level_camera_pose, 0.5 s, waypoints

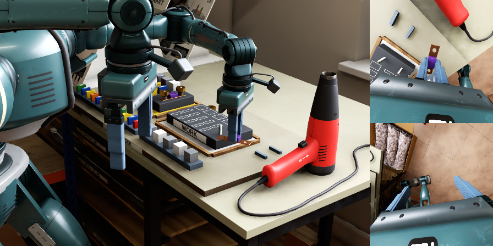R -76 399 844, 0 100 0, -26 0 -96, 110. L 126 611 1349, 0 100 1, -42 1 -91, 18. Base. Camera 1491, 0 40 92, 100 -1 0
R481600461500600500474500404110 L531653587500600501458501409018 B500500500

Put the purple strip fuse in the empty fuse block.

L531649598499600501498501400000
